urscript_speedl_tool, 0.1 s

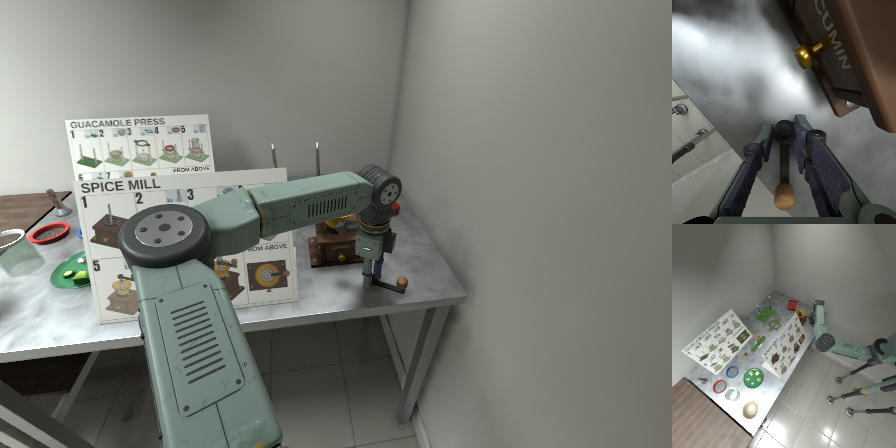R 82 522 494, 1 100 0, 40 0 92, 25. Base. Head -7 37. Camera 543, 0 60 80, 100 0 0

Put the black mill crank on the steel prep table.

speedl(in_tool([-0.001, -0.001, 0.006, 0.00, 0.00, 0.00]), a=5)
rq_move(166)
set_base([0.000, 0.000, 0.00])
set_head([0.00, 0.00])
